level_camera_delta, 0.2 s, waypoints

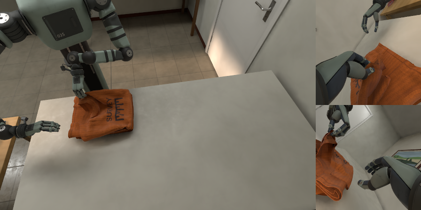R -520 771 358, 70 70 11, 70 -71 11, 35, tips 13 16 104, 18 63 105, 3 63 105, -11 64 102. L -441 770 561, 1 99 -13, -10 13 99, 0, tips 14 -38 102, 17 -50 106, 2 -47 105, -10 -41 102. Base. Camera 1701, -1 84 54, 100 2 0

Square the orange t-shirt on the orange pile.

R500500500500500500501t500500500i500500500m500500500r500500500 L489517514501506499501t504468479i499527487m502513493r499500500 B500500500
